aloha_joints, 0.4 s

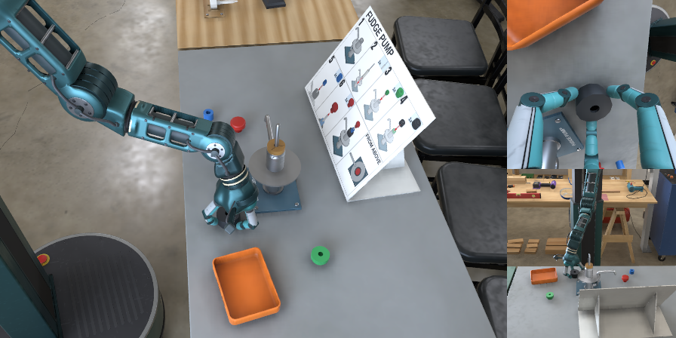R joints 31 25 53 -16 -53 -145, 453 -238 820, -10 17 -98, -50 84 20, 53, tips 0 -32 151, 30 18 152, -32 18 153. Torso joints 811. Base. Camera 232 -889 1817, 25 59 -77, 93 -37 2
[0.545, 0.429, 0.927, -0.282, -0.929, -2.527, 0.36, 0.000, -0.032, 0.151, 0.030, 0.018, 0.152, -0.032, 0.018, 0.153, 0.811, 0.000, 0.000, 0.000]

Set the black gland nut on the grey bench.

[0.546, 0.415, 0.987, -0.266, -0.977, -2.550, 0.43, 0.000, -0.041, 0.152, 0.035, 0.021, 0.152, -0.036, 0.021, 0.152, 0.811, 0.000, 0.000, 0.000]
